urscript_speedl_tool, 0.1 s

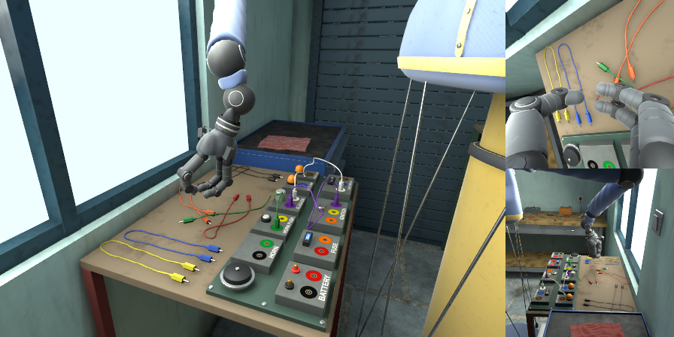R -140 342 708, -41 91 -9, 65 36 67, 16, tips 0 -20 158, 15 19 159, -15 19 160. Base. Camera 453, 0 36 93, 100 -1 0

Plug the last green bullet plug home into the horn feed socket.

speedl(in_tool([0.025, 0.018, 0.051, 0.11, 0.36, -1.29]), a=5)
rq_move(225)
set_thumb([0.000, 0.000, 0.000])
set_index([0.000, 0.000, 0.000])
set_middle([0.000, 0.000, 0.000])
set_base([0.000, 0.000, 0.00])
